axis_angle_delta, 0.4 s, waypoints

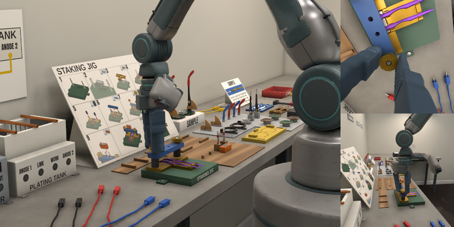R 467 130 77, -9 1 -100, -97 21 9, 27. Base. Camera -689 866 454, 81 -55 -21, -56 -83 -1

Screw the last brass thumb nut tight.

position: 0.8 1.1 0.0; rotation: 0.01 0.00 -1.00 54.1; gripper: 1.6
base: 0.0 0.0 0.0
